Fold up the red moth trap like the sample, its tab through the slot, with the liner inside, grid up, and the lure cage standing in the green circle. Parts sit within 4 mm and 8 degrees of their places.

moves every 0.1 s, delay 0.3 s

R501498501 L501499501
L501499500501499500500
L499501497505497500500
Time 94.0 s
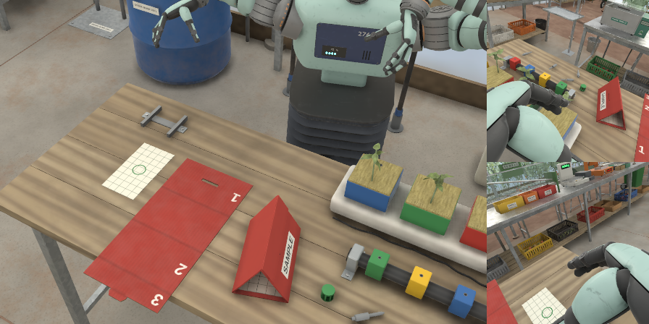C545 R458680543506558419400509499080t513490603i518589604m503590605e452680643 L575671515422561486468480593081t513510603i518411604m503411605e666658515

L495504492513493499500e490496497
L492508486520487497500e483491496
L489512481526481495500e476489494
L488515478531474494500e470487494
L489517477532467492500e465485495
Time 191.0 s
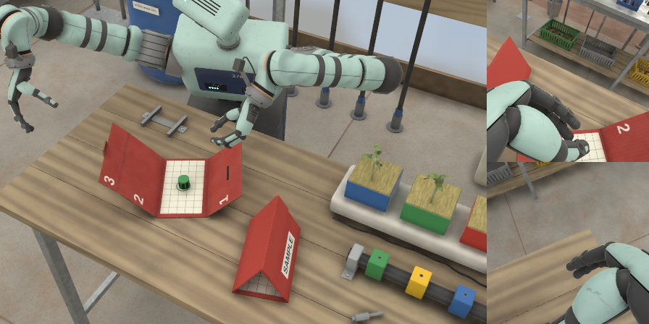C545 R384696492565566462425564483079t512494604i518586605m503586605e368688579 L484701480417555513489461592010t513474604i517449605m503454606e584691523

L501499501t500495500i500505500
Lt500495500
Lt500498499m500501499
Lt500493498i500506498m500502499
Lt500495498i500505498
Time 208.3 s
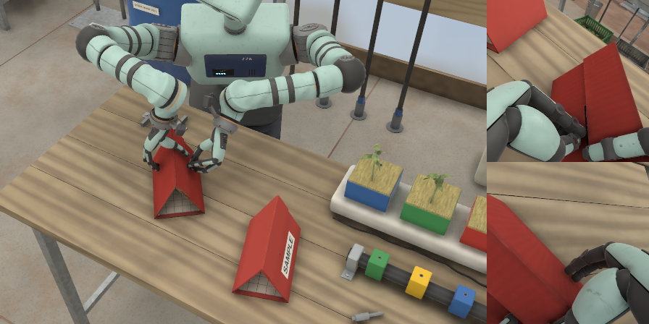C545 R453736495541591506410542487070t513496605i518578605m503579606e405686551 L467737492416553487462460583000t510464601i518460605m502459605e565701539

R500499501500500500500
hold
R500499501
hold
hold
R500499501500500500500 Lm501501500
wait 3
R500501501500500499500t500505501i500497500 L506497502t500502500i501500500m500499500
R500503501500500498500t500507501i500496500m500498500 L511495503t500510502i501491503m499491501
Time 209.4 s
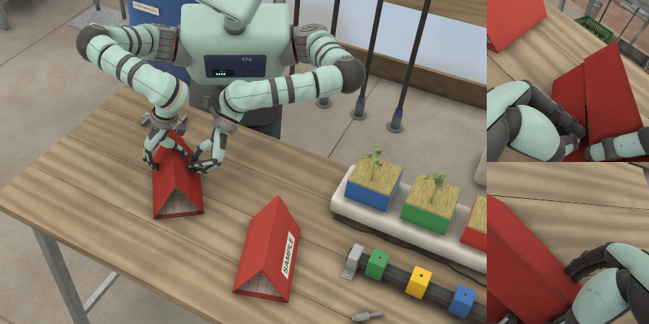C545 R453736495541591506410541487068t513498605i517578606m503579605e405686551 L467737492416553487462460583000t510464601i518460605m503458605e565701539

R500502502500500498500t500506501 L516492503t500522502i502479503m499481502
R500501501 L518490503t501525502i501476502m500475501
R500499501t499506501 L519487503i500480499m501483499
R500495501t499505500i500497500m500499500 L518485504i498487498m501490498
R500488501t499504500i500498500 L518482504t501503500i498493498
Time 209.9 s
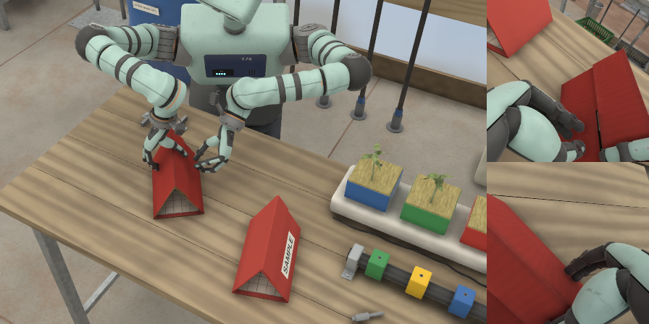C545 R453736495542591505410542487068t513498605i518578606m504579605e405686551 L472735493416553486462460583018t510477603i520449608m502446607e569700540

R500482502t499502500m500499500 L518477504i499497499
R500477502i500501500m500501500 L518471504
R498474501t500496499i500504500m500502500 L518467504
R494471501 L517465504t501499501m500501500
R494480500 L511477503
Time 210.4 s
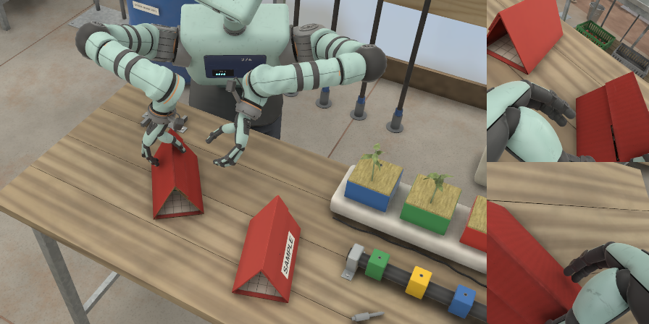C545 R453730495543590506411543487063t512502605i518576605m503578605e405684552 L482725494416553486462460583046t511491603i518432606m503431605e578696545

Rm500501500 Lt501499501
hold
R500498500 L500498500
R492483500 L506484502
R483463500500500500500 L515465504500501500500
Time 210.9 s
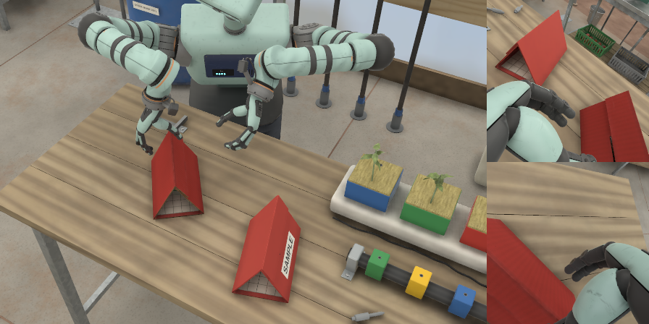C545 R451721495543590506411543487069t512498604i518580606m503580605e407680554 L488714495416553487462460583045t512490604i518432606m503432605e583692550

R482460500 L515462505
R486471500500500500500 L511472503
R491485499 L505486501
hold
L500498500
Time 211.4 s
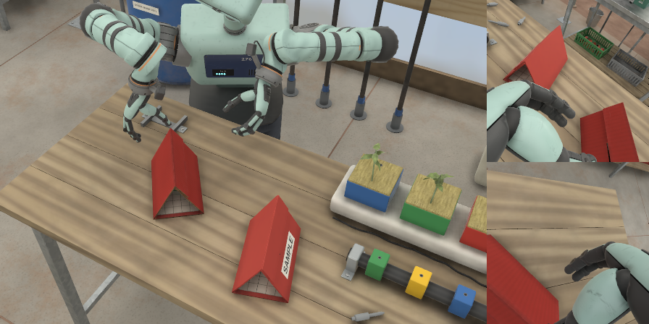C545 R444707494543590506411544487069t512498604i518580606m503581605e409674558 L493701496416553487462460584045t512489605i518432606m503432605e586687554

R500498502
hold
hold
hold
R500500501 L500500501
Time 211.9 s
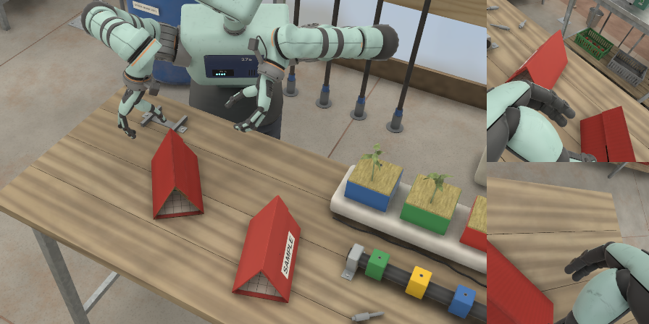C545 R443706494543590506411543487069t512498604i518580606m503581605e410673559 L494700496416553487462460584045t512489605i518432606m503432605e586687554

hold
hold
L500498502
hold
hold
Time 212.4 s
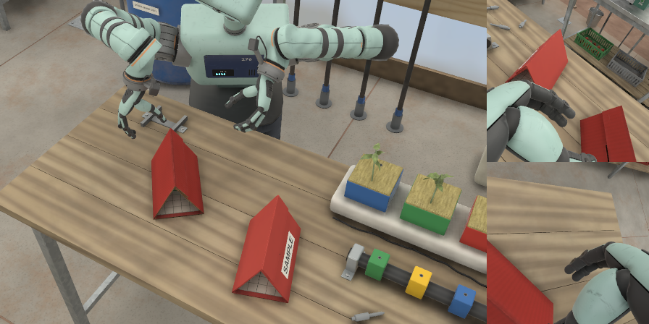C545 R443706494543590506411543487069t512498604i518580606m503581605e410673559 L493700496416553487462460583045t512489605i518432606m503432605e586687554

hold
hold
hold
hold
hold
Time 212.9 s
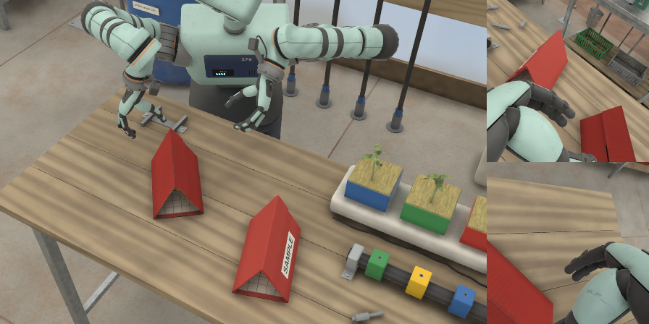C545 R443706494543590506411543487069t512498604i518580606m503581605e410673559 L493700496416553487462460583045t512489605i518432606m503432605e586687554

hold
hold
hold
hold
hold
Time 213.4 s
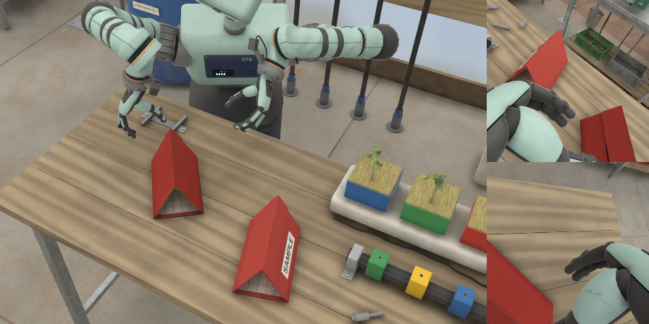C545 R443706494543590506411543487069t512498604i518580606m503581605e410673559 L493700496416553487462460583045t512489605i518432606m503432605e586687554

done
